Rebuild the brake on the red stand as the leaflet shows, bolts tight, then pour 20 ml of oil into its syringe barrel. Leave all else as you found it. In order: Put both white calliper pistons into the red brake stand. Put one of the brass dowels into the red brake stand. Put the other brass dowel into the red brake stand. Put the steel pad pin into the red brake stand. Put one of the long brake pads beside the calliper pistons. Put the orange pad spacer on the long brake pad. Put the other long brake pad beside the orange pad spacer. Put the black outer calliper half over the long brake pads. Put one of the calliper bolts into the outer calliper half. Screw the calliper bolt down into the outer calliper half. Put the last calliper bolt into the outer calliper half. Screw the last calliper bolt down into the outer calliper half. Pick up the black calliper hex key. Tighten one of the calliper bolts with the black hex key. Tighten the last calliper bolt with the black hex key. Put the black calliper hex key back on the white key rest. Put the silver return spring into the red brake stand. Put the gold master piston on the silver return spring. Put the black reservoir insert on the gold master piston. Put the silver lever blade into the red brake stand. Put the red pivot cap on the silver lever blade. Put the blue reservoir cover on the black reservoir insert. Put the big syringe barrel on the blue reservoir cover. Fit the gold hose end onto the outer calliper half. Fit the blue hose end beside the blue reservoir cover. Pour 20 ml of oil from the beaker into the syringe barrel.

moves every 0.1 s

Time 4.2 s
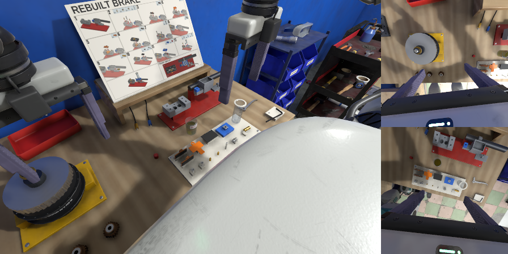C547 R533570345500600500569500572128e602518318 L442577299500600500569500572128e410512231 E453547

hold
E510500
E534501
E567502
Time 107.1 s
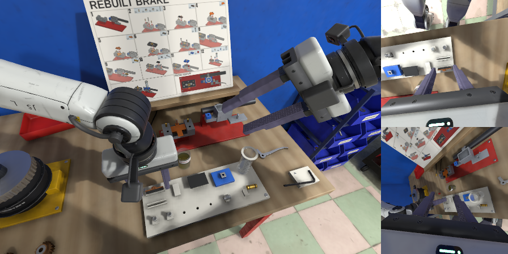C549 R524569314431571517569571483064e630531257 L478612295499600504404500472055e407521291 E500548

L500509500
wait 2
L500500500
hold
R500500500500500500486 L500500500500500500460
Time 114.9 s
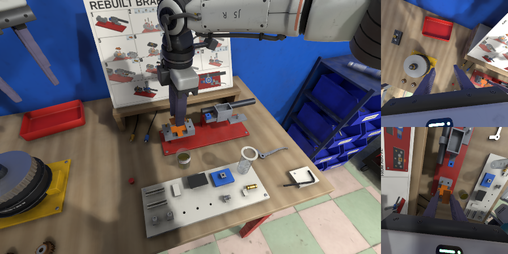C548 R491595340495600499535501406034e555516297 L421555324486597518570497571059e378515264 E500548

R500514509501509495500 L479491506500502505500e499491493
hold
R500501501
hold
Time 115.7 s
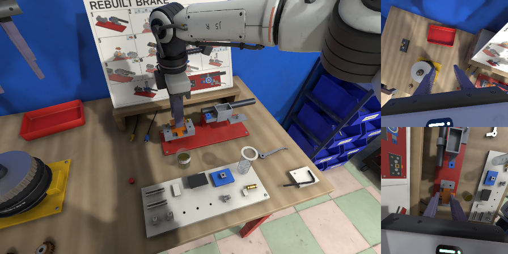C549 R491600342500600499529499404034e549519297 L415553325482597518571500570059e378513262 E500548

R500506500
R500505500
R500504500
hold
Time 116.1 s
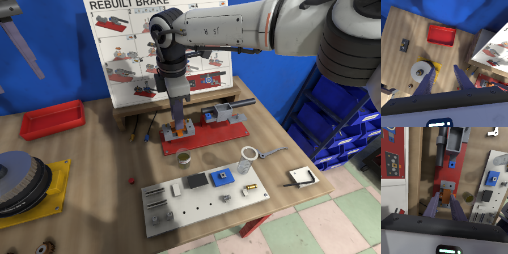C549 R491602342501600499529499404034e549520297 L415553325482597518571500570059e378513262 E500548

R500501500
hold
hold
R500503500502500496500
R501507500503500492500
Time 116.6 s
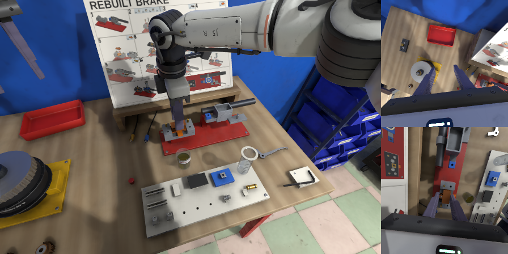C549 R491603342503600500529500404034e548520297 L415553325482597518571500570059e378513262 E500548

R500507500503500493500 L499500500
R500505500
R500503500
R499502499499500501500
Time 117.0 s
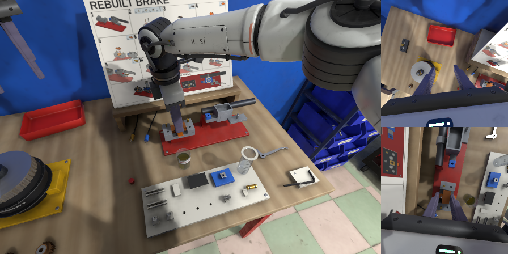C549 R491605342509600503529500404034e544521296 L415553325482597518571500570059e378513262 E500548

R499502500498500505500
R499502500498500508500
R500502500498500506500
R501502499
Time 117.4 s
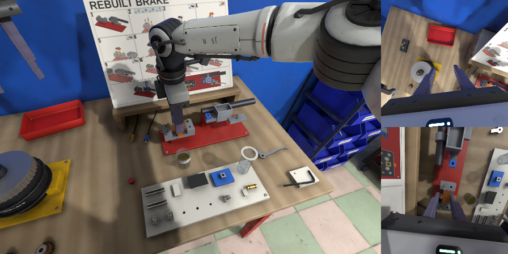C549 R491606342502600501529500404034e549522297 L415553325482597518571500570059e378513262 E500548

hold
R500502500
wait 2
R500502500500500500510 L500500500500500500510
hold
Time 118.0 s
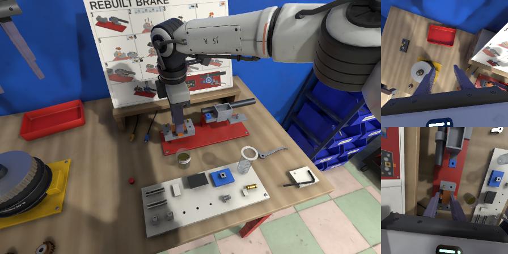C548 R491606342501600500529500404034e549522298 L415553325482597518571500570059e378513262 E500548

hold
hold
R500500500 L498501500
R500495500 L489506498500499499500
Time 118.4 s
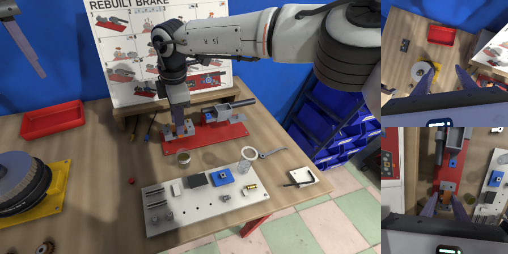C549 R491606342501600500529500404044e549522298 L414553325482597518571500570069e378513262 E500548

R500490500 L478512496501495499500
R500486500 L466519494502485497500
R501482500 L459523492503475494500
R509477499 L459523492503469492500
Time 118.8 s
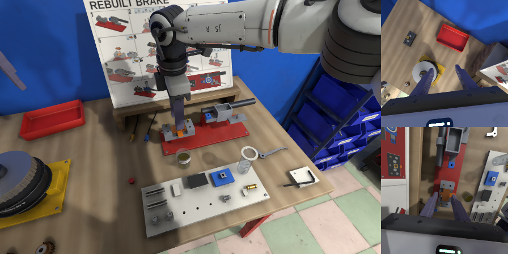C549 R491600342501600500529500404044e550519297 L401561323483597517554495584069e371520254 E500548

R519472496501498499500 L462521492503466492500
R535468494501496499500e534472494 L465520493503464493500
R547467492502494498500 L466520493503464493500
R553469490502492497500 L466520493502464493500
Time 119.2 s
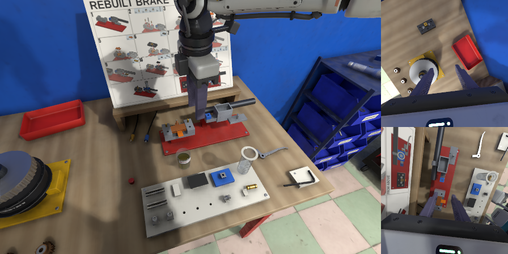C549 R505587339502600503534502406044e564508294 L385570319487598513503487599069e366527245 E500548

R555471489502491496500 L465520493502464493500
R556473489502490495500 L465520494502464494500
R557474489502490495500e544482477 L466521493501464495500
R558476489502491495500 L466521493501465495500
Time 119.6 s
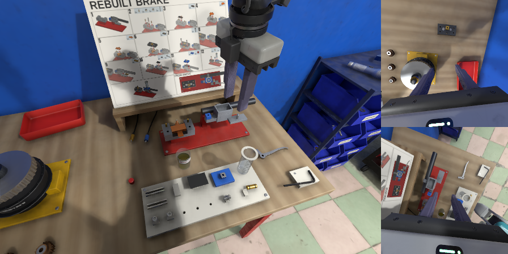C549 R532573334508599509549504413044e585499286 L368580316491599509443488582069e364531239 E500548

R559477489502491495500 L466521493501464495500
R559477489502490494500 L466522493500464495500
R559477489502490494500 L467522494500464496500
R559478489502491494500e537499468 L467523494500464496500
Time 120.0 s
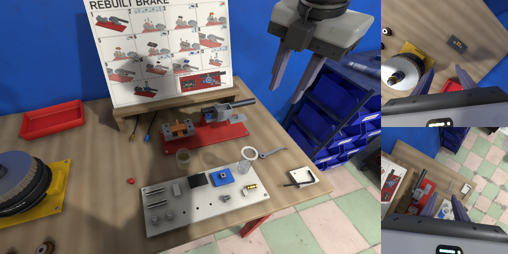C549 R555564330513598514560503420044e604497273 L355589314495600505411493546069e364534236 E500548

R559479490501491494500e534502467 L467523493499464497500
R558480490501492495500e532507468 L467524494499464497500
R556481490500494496500e529510470 L468526495499465497500
R546485491500497497500e521509476 L467530494499469498500
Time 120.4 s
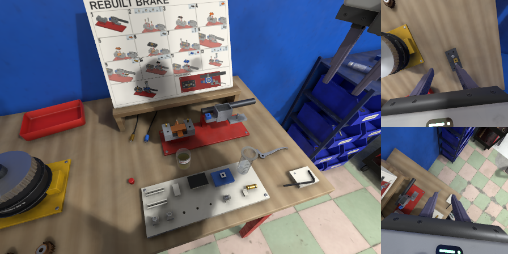C549 R579556325517597518569501428044e619500258 L341599311499600501400499492069e364535238 E500548

R533490494500499498500 L467534493499475499500e503501513
R518495497 L476530495499485500500e503501511
L488521499500494501500e502501507
R501500500499500499500 L496511500
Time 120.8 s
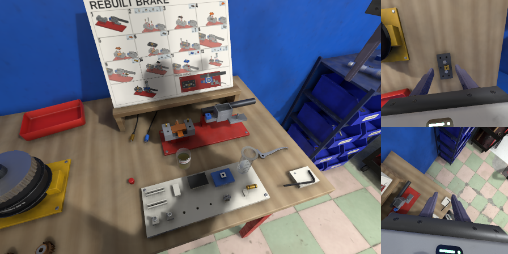C549 R588553323518597518570500429044e623502253 L330612309500600499406500467069e365535243 E500548

hold
L499500500500500500500
hold
L500500500
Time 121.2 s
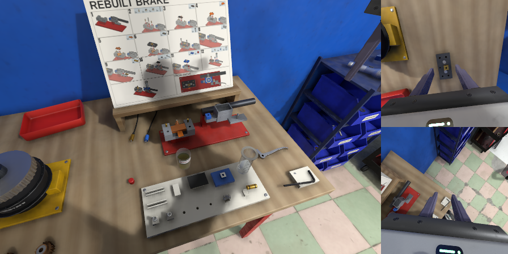C549 R588553323518597518570500429044e622502254 L330613309500600500406500467069e365535244 E500548

L501501499
L500506499
L500511499500501500500
L500514499
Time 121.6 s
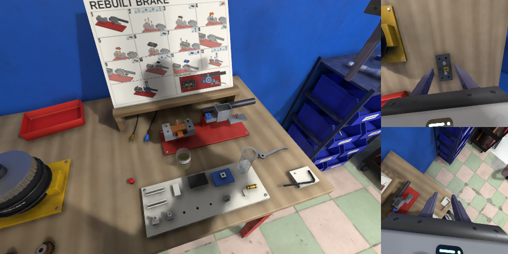C549 R588553323518597518570500429044e622502254 L330616308500600500405500468069e365536243 E500548

L500514500
L500512500
L500509500
hold
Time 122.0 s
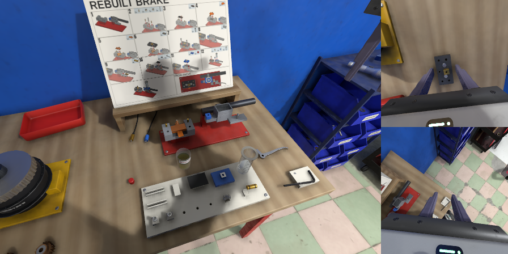C549 R588553323518597518570500429044e622502254 L330621308500600500405500468069e366537244 E500548

L500501500
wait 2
L500500500501500500460
L500500500501500500460
L500500500500500500460
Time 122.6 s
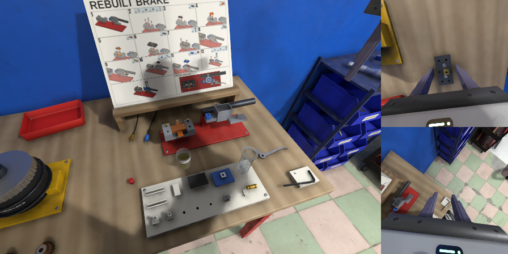C549 R588553323518597518570500429044e622502254 L330621308500600500405500468069e365537244 E500548

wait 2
L500500500500500500460
L500500500500500500490
L500500500500500500490
L500498500500500500490
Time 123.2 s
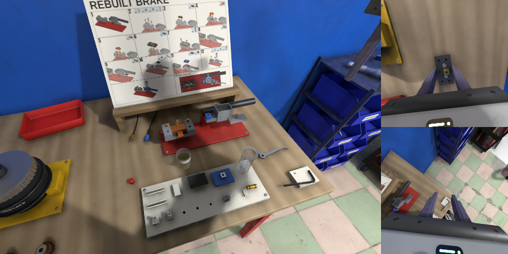C549 R588553323518597518570500429044e622502254 L330621308500600500405500468047e366537244 E500548

L500494500
L501486501
R500500500 L503476502
L509465505500498500500
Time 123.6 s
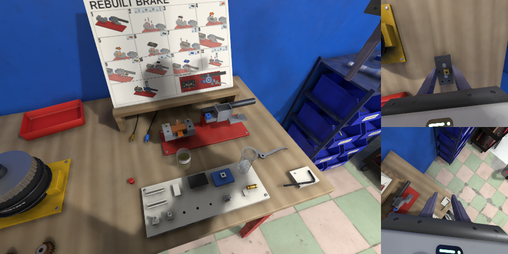C549 R588553323519597518570500429044e622502254 L330617309500600500405500468047e365536243 E500548

L518456511500495500500
L529454516499492500500
L539459520499489500500
L546467523500486500500
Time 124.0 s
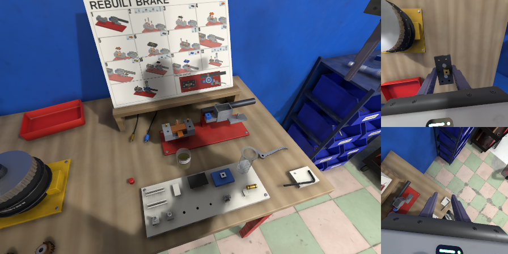C549 R588553323519597518570500429044e622502254 L342596315500600500410500457047e366532244 E500548

L550473523500483500500
L554478523500482499500e506489515
L556483522500482499500e508487519
L556487520500482499500
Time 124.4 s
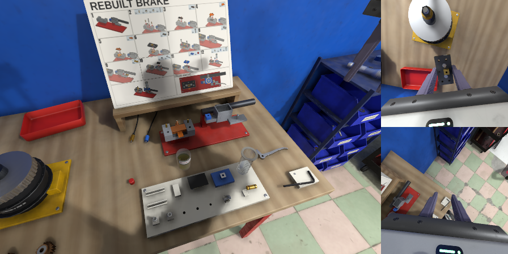C549 R588553323519597518570500429044e622502254 L363588324499600500422500438047e368528250 E500548

L557489519500482499500
L559492518500482499500
L559494517500482500500
L560496515500482500500
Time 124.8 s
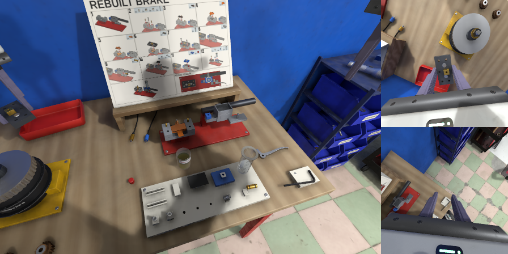C549 R588552323519597518570500429044e622502254 L391582333499600500444500417047e374524261 E500548

L560497514500482499500e518490526
L560499513500482499500e521490527
L560500512500482500500e523491526
L561502510500483500500e526493527
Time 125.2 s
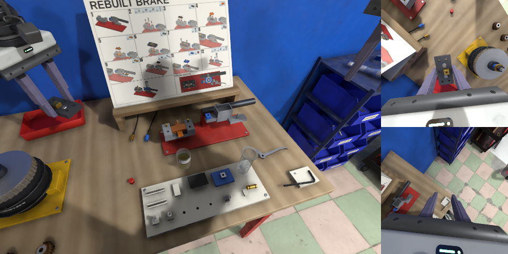C549 R588553323519597518570500429044e622502254 L418582339499600500469499405047e383520273 E500548

L561502509500483500500e528493526
L561504507500482499500
L561505506501482499500
L561507505501482499500
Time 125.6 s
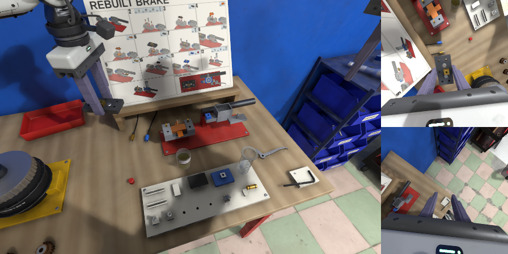C549 R588553323519597518570500429044e622502254 L445584342500600500495500400047e397518284 E500548

L561508503500482500500
L561510502500483500500
L560511500500485499500
L558514498500489499500
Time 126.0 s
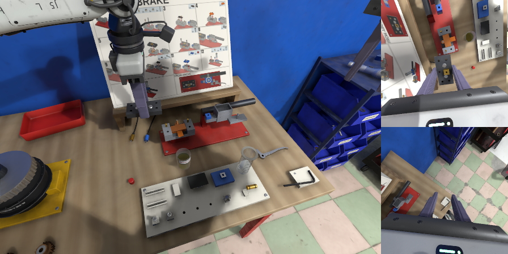C549 R588553323519597518570500429044e622502254 L472589342500600499520499402047e415518294 E500548

L554517497501492500500
L543518497501495500500
L528517498
L514512498
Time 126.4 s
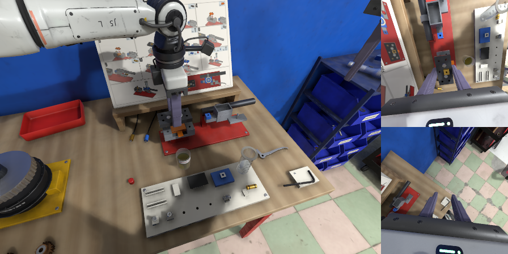C549 R588553323519597518570500429044e622502254 L489595341499600500528500404047e429522298 E500548

L504505499
L500500500
hold
hold
L500501500
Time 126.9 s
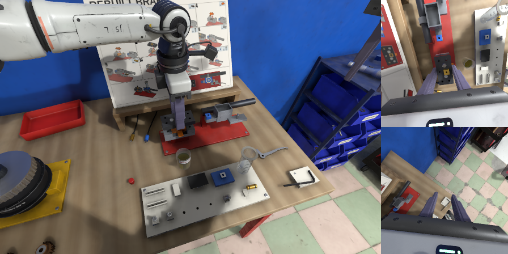C549 R588553323518597518570500429044e622502254 L492598341500600500527500404047e430523299 E500548

L500503500500499500500
L500506500
L500506500
L500505500
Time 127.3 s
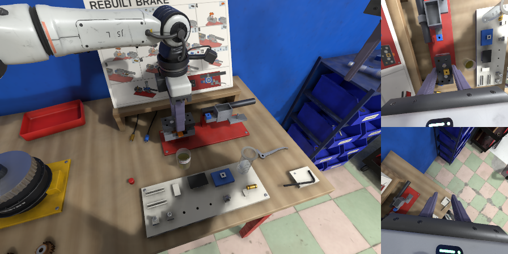C549 R588553323518597518570500429044e622502254 L492600341500600500528500404047e430524299 E500548

L500504500
hold
hold
hold
L500502500
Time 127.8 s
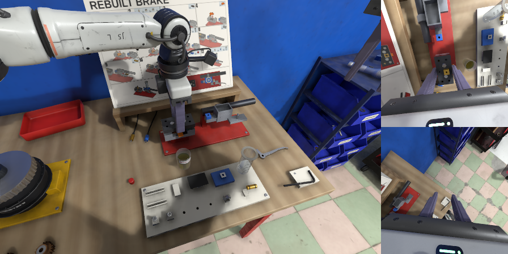C549 R588553323518597518570500429044e622502254 L492601341500600500528500404047e430524299 E500548

L501504501500500499500
L500507500e500499500
L500507500e501499500
L500504500e501503501
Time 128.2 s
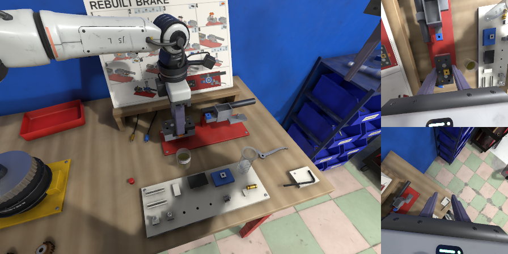C549 R588553323518597518570500429044e622502254 L492604341501600500528500404047e430524299 E500548

Le500503501
hold
hold
L500500500500500500500
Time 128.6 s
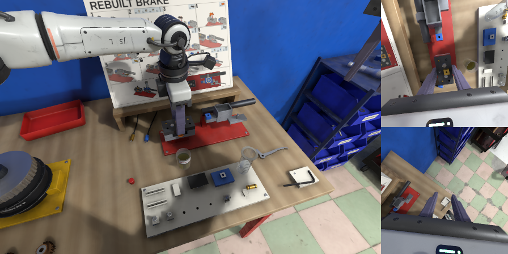C548 R588553323518597518570500429044e622502254 L492604341500600500528500404047e430525299 E500548

hold
hold
hold
R500500500500500500478 L500500500500500500510
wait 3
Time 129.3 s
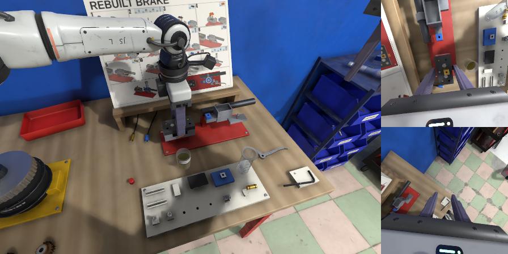C549 R588553323518597518570500429034e622502254 L492604341500600500528500404057e430525299 E500548

hold
hold
R499500500
R491503496 L500497500
R480507491500499500500 L500493500
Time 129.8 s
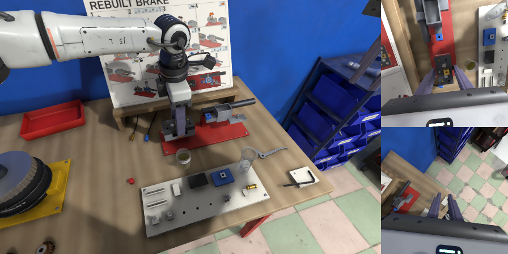C549 R587553323518597518570500429022e622502254 L492604341500600500528500404057e430525299 E500548

R466512486499496500500 L500488500
R455517481497492500500 L500485499500501500500
R449520478496488500500e484490515 L494479498500505500500
R447520477495485501500e481489517 L487473497500511500500
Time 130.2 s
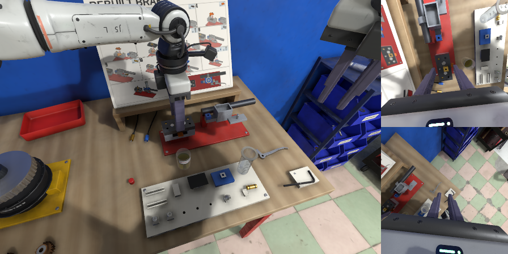C549 R569560315517597516578497437022e617499259 L491597341500600500525500403057e429521298 E500548

R446520477494484501500e478491521 L480473496501522501500
R446521477494483501500e475492523 L477477495501532502500
R447522477494482502500e472494524 L477482496501537503500
R447521478495482502500e470496525 L479484496501538503500
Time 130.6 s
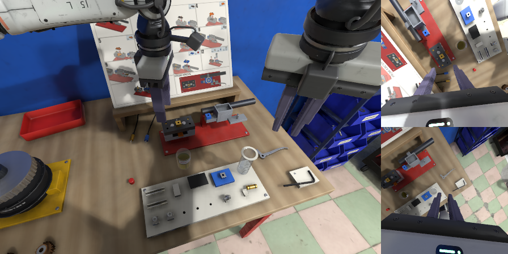C549 R548568306514598513589493456022e606495269 L483587339499600502489502401057e421516295 E500548

R447522478495482502500e466499526 L481486495500538503500
R447523478495482503500e463501526 L480488496500538503500
R447523478495482503500e460503525 L480488497500538503500
R447523478495482503500e457506524 L480488496500538504500
